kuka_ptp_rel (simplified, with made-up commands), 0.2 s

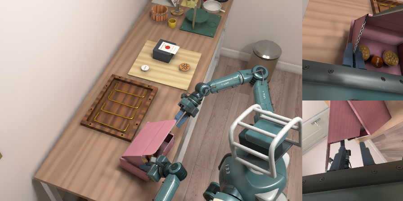R joints 113 62 -105 117 -41 37 63, 433 -85 159, 17 85 -49, -37 -40 -84, 34. L joints 99 54 -92 140 -139 87 89, 461 173 113, 83 2 -56, 2 -100 0, 3. Torso joints 286. Base. Camera 57 747 1436, 34 -54 -77, -85 -53 0

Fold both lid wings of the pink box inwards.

R: PTP_REL {A1 -5.73, A2 0.86, A3 4.61, A4 -3.74, A5 9.82, A6 2.73, A7 -5.93}
L: PTP_REL {A1 0.01, A2 -0.05, A3 0.00, A4 -0.02, A5 0.01, A6 0.04, A7 0.01}
L: GRIP(3.7)
